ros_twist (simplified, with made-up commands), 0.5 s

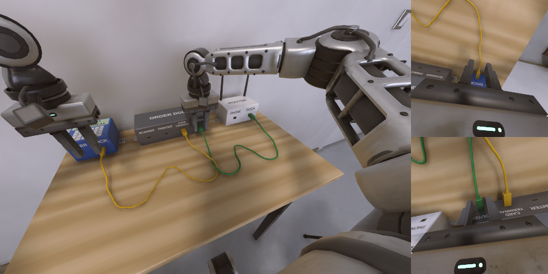R 501 -164 45, 0 0 -100, 0 100 0, 29. L 430 140 108, 0 0 -100, -1 100 0, 26. Base. Head -22 40. Camera 119 -32 336, 71 -28 -64, -37 -93 0

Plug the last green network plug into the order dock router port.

right_twist: {linear: {x: -0.124, y: -0.001, z: 0.114}, angular: {x: 0.01, y: 0.00, z: 0.00}}
right_gripper: {position: 0.060}
left_twist: {linear: {x: 0.000, y: 0.000, z: 0.000}, angular: {x: 0.00, y: 0.00, z: 0.00}}
left_gripper: {position: 0.026}
cmd_vel: {linear: {x: 0.000, y: 0.000}, angular: {z: 0.000}}
head: {pan: 0.00, tilt: 0.00}
